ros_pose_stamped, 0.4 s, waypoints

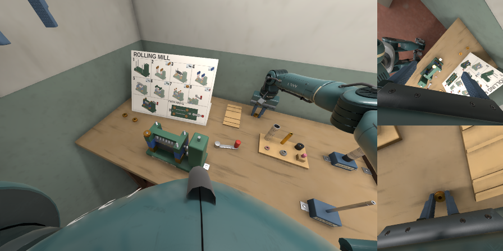R 625 -322 13, 1 0 -100, 42 91 0, 24. L 357 300 428, 0 0 -100, 98 18 0, 110. Base. Head 4 48. Camera 108 5 474, 67 5 -74, 7 -100 0
right_pose: {position: {x: 0.6245, y: -0.3216, z: 0.0130}, orientation: {x: 0.215, y: 0.977, z: -0.001, w: 0.004}}
right_gripper: {position: 0.0241}
left_pose: {position: {x: 0.3571, y: 0.3004, z: 0.4282}, orientation: {x: -0.641, y: -0.767, z: 0.000, w: 0.002}}
left_gripper: {position: 0.1100}
base: {forward: 0.0000, left: 0.0000, turn_left: 0.000}
head: {pan: 0.068, tilt: 0.839}

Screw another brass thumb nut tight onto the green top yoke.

right_pose: {position: {x: 0.5963, y: -0.2830, z: 0.1114}, orientation: {x: 0.144, y: 0.990, z: -0.001, w: 0.001}}
right_gripper: {position: 0.0131}
left_pose: {position: {x: 0.3572, y: 0.3006, z: 0.4279}, orientation: {x: -0.641, y: -0.767, z: 0.000, w: 0.002}}
base: {forward: 0.0000, left: 0.0001, turn_left: 0.000}
head: {pan: 0.068, tilt: 0.837}
